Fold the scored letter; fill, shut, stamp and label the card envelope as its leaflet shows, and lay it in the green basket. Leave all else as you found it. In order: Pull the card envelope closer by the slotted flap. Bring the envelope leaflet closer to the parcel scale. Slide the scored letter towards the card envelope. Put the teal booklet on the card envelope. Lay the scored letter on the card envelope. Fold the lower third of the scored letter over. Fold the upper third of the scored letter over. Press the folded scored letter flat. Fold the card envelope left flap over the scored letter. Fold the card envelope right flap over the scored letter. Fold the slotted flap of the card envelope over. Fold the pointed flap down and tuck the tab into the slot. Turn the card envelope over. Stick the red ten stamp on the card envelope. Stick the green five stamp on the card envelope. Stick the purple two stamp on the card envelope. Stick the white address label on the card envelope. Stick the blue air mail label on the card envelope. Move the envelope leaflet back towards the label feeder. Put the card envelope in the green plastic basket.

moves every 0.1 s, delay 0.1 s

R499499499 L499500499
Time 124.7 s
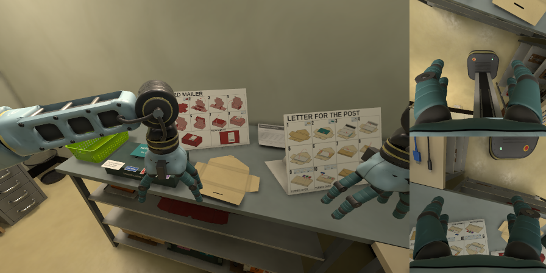C532 R586580306500600500400500499112t519434631i519566631m481566631r481434631e625547244 L479580316500600500600500501112t519566631i519434631m481434631r481566631e408536289 E499532

R499497499 L499498499
R499491499e500491501 L499492499e500492500
R499483499e500483501 L499483499e500484500
R499475499e500475501 L499475499e500477500
R499469498e499471501 L499469498e501473500
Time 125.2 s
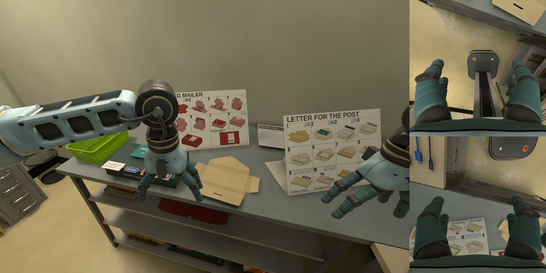C532 R586580306500600500400500499112t519434631i519566631m481566631r481434631e624546244 L479579316500600500600500501112t519566631i519434631m481434631r481566631e408535289 E499532

R499469499e499471501 L499470498e501473500
R499472499e500473501 L499472499e501474500
R499474499e500474501 L499474499e501475500
R499475499e500475501 L499475500e500476501
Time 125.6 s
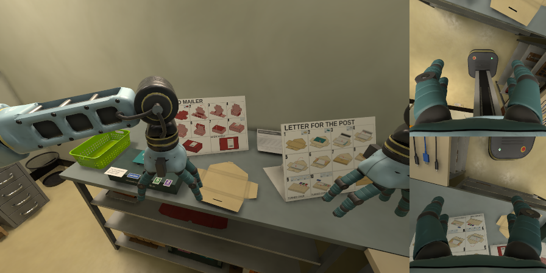C532 R586579306500600500400500499112t519434631i519566631m481566631r481434631e624545244 L479578316500600500600500501112t519566631i519434631m481434631r481566631e408534289 E499532

R499474499e500474500 L499474499e500475501
R499473498e500473500 L499473499e500474501
R499474498e500472500 L499474499e500473500
R499479499e500475500 L499480499e499476501
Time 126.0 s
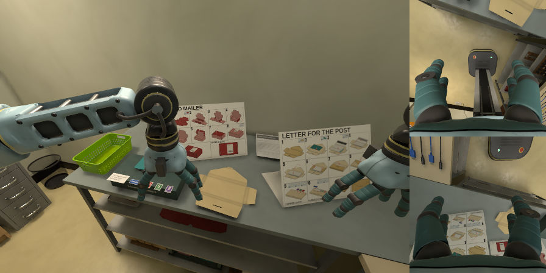C532 R586579306500600500400500499112t519434631i519566631m481566631r481434631e624546244 L479578316500600500600500501112t519566631i519434631m481434631r481566631e408535289 E499532

R499487499e500483500 L499488499e500484501
hold
hold
hold
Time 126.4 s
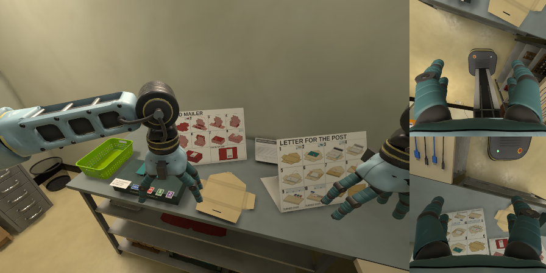C532 R586581306500600500400500499112t519434631i519566631m481566631r481434631e625548244 L479580316500600500600500501112t519566631i519434631m481434631r481566631e408537289 E499532

L499499498
L503501496499500498500
L510504492496500493500
L521509487492500487500e498509502
L533512481487500480500e497514503
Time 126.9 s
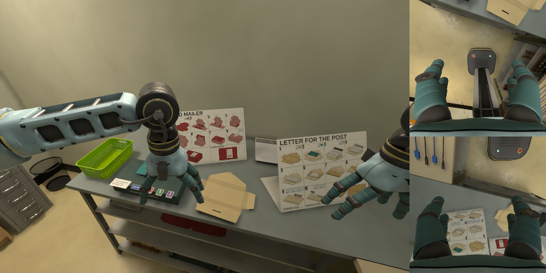C532 R586581306500600500400500499112t519434631i519566631m481566631r481434631e625548244 L481581315504600497600496501112t519566631i519434631m481434631r481566631e408538290 E499532

L544511475482498473500e497519504
L554507470478495466500e495525504
L561498469473490461500e495529504
L565487472468484456500e494534503
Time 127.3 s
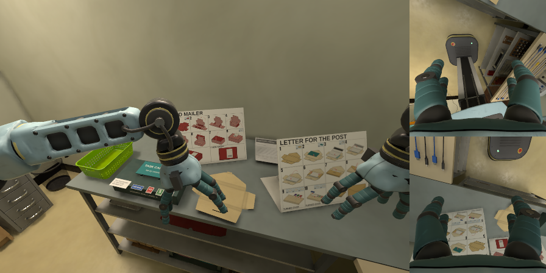C532 R586581306500600500400500499112t519434631i519566631m481566631r481434631e624548244 L498585305536590477593465508112t519566631i519434631m481434631r481566631e407545291 E499532

L565474482463477454500e492539501
L559465498458469453500e492543499
L549462519454461456500e492546496
L536469543449454461500e491547493
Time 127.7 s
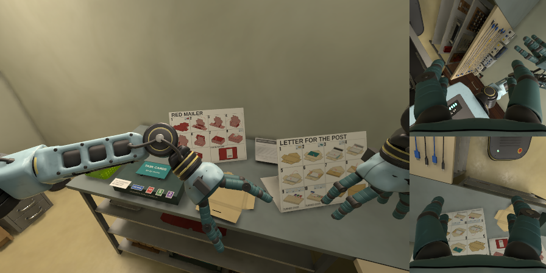C532 R586581306500600500400500499112t519434631i519566631m481566631r481434631e625548244 L522575300582543464557437553112t519566631i519434631m481434631r481566631e405558292 E499532

L523483561444449468500e496550492
L512502571439448474500e502551492
L504518571434449478500
L498529566431452478500e516552492
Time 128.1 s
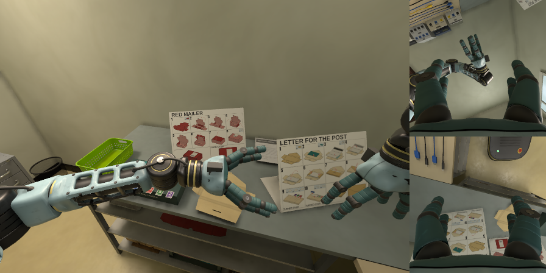C532 R586581306500600500400500499112t519434631i519566631m481566631r481434631e625548244 L531569322600497508492483598112t519566631i519434631m481434631r481566631e405574290 E499532

L490540557430454477500e519552490
L482549546432455475500e523551488
L475557534435456475500e523547485
L470562522440458476500e523543483
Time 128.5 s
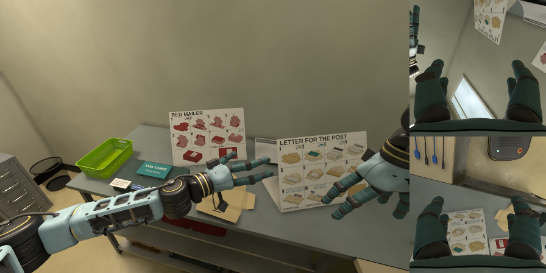C532 R586581306500600500400500499112t519434631i519566631m481566631r481434631e624548244 L528583342579502561452563560112t519566631i519434631m481434631r481566631e412591286 E499532

L467564509446460479500e521538482
L467562498452462483500e520534482
L469557490459465486500e518528483
L473549486466470489500
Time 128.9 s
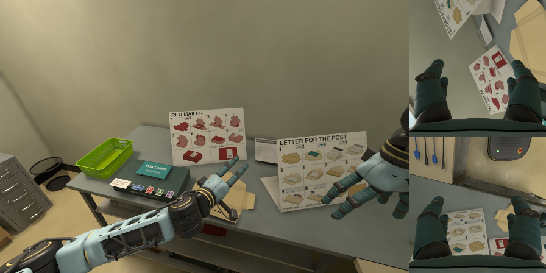C532 R586581306500600500400500499112t519434631i519566631m481566631r481434631e624547244 L517605347549534580460591486112t519566631i519434631m481434631r481566631e418603280 E499532

L478539484473475492500
L482528486480481495500
L488518489487488497500
hold
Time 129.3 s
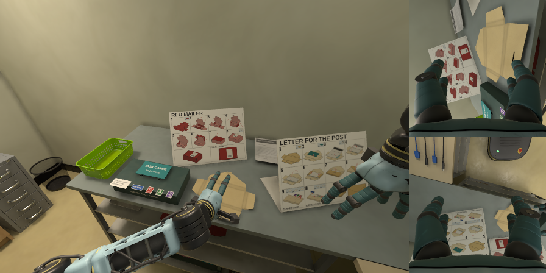C532 R586581306500600500400500499112t519434631i519566631m481566631r481434631e624548244 L509619342531555578478584450112t519566631i519434631m481434631r481566631e422609275 E499532

hold
hold
L499500499
hold
hold
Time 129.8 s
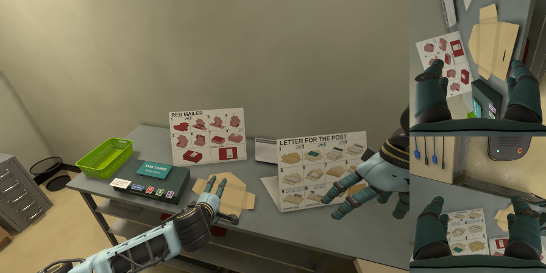C532 R586581306500600500400500499112t519434631i519566631m481566631r481434631e624547244 L508620341529557577480582446112t519566631i519434631m481434631r481566631e422609275 E499532

hold
hold
L498499498
hold
hold
L499499499
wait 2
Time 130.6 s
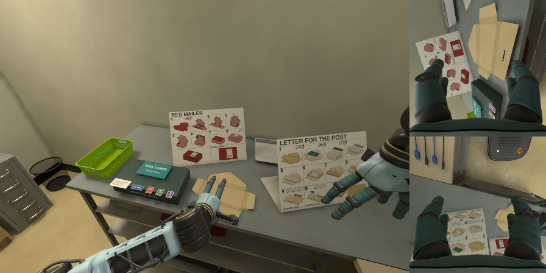C532 R586581306500600500400500499112t519434631i519566631m481566631r481434631e624548244 L508620341529557577480582446112t519566631i519434631m481434631r481566631e422609275 E499532

L499505499t500489500i500511500m500511500r500489500
L499511499t500488500i500512500m500512500r500488500
L499516498500499500500t500489500i500511500m500511500r500489500
L499517498t500489499i500510499m500510499r500489499
L499517498t500489500i500511500m500511500r500489500
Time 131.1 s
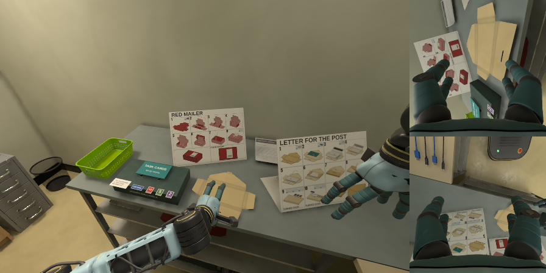C532 R586581306500600500400500499112t519434631i519566631m481566631r481434631e624548244 L508624341528557577480582446091t519553631i519446631m481446631r481554631e422610273 E499532

L499517498t500489500i500511500m500511500r500489500
L499517499t500488500i500512500m500512500r500488500e498501498
L499517498t500488500i500511500m500511500r500489500
L499517499t500488500i500511500m500511500r500489500
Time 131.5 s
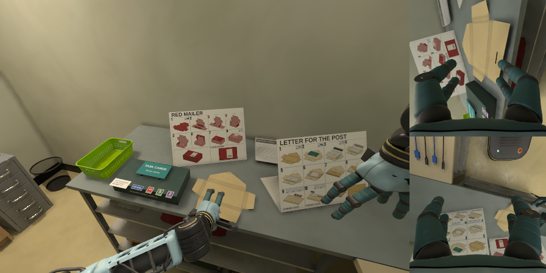C532 R586581306500600500400500499112t519434631i519566631m481566631r481434631e624547244 L508630340528557577480582446063t519538631i519459631m481459631r481540631e421611272 E499532

L498517499t500488500i500512500m500512500r500488500
L498517498t500488500i500512500m500512500r500488500
L499516498t500495500i500512500m500512500r500488500
L499511498t500495500i500506500m500506500r500494500
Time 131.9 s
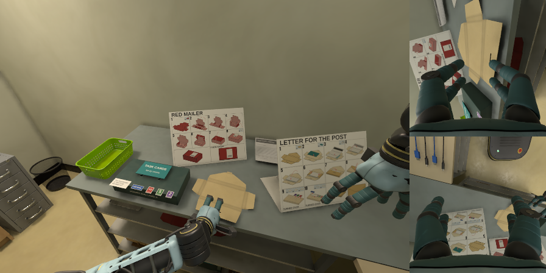C532 R586581306500600500400500499112t519434631i519566631m481566631r481434631e624547244 L508637340528557577480582446034t519523631i519473631m481473632r481527631e421612270 E499532

L499505499t500499500
Lt500494499i500507498m500507498r500493498
Lt500499500i500502500m500502500r500498500
Lt500495499i500507498m500507498r500493498
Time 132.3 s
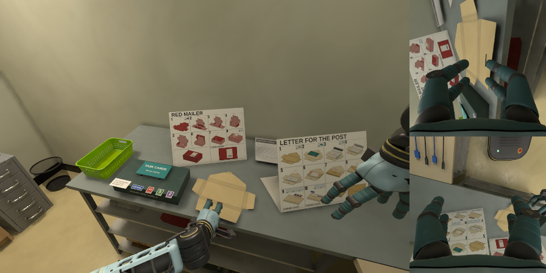C532 R586581306500600500400500499112t519434631i519566631m481566631r481434631e624547244 L508639340528557577480582446023t519519631i519480631m481480631r481520631e421613269 E499532

L499500499t500501500i500500501m500500501r500501500
L500506501m500499500
L501512503i500498501
L501517505r500501501
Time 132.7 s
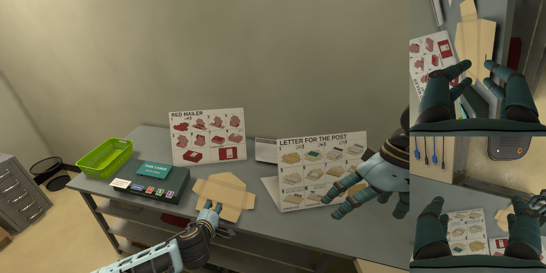C532 R586581306500600500400500499112t519434631i519566631m481566631r481434631e624547244 L508640341528557577480582446022t519519631i519481631m481481631r481519630e422613269 E499532

L501518505
L501518505
L501517505
L501512507
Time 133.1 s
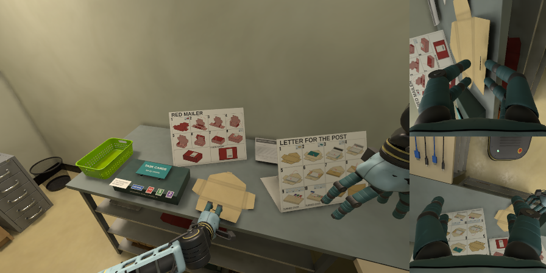C532 R586581306500600500400500499112t519434631i519566631m481566631r481434631e624547244 L508646343528557577480582446023t519519631i519480631m481480631r481520631e423614269 E499532

L502506508
L503501510
L504499510
L502499507
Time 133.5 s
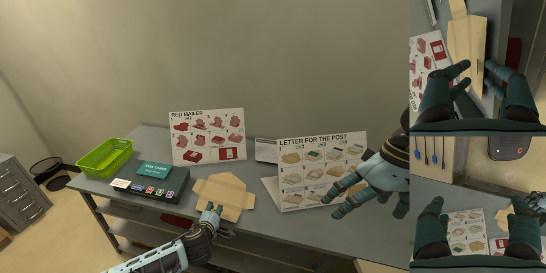C532 R586581306500600500400500499112t519434631i519566631m481566631r481434631e624547244 L509649346528557577480582446023t519520631i519480631m481480631r481520631e426614270 E499532

hold
hold
hold
Lt500496501i500506500m500504501r500494500
L499498499
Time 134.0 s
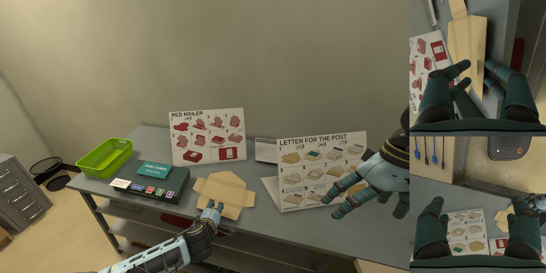C532 R586581306500600500400500499112t519434631i519566631m481566631r481434631e624547244 L510649348528557577480582446023t519519631i519481631m481480631r481520631e426614270 E499532

L499499499t500495500i500506500m500505500r500494500
L499501499t500494500i500506500m500506500r500494500
L499502498t500494500i500506500m500506500r500494500
L499502498t500494500i500506500m500505500r500494500
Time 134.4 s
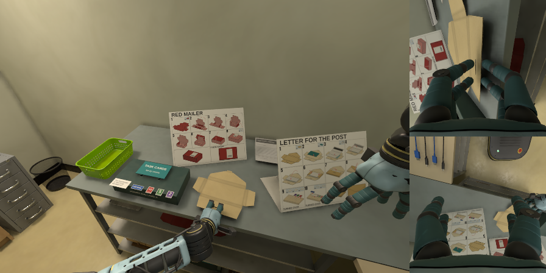C532 R586581306500600500400500499112t519434631i519566631m481566631r481434631e624547244 L510649347528557577480582446008t519513632i519488631m481486631r481512631e426614270 E499532

L499502498t500494500i500506500m500506500r500494500
L500502498t500494500i500505500m500506500r500494500
L504501494500499500500t500499500i500501500m500506500e504500501
L509500489500498500500t500496497i500507496m500505497r500494497
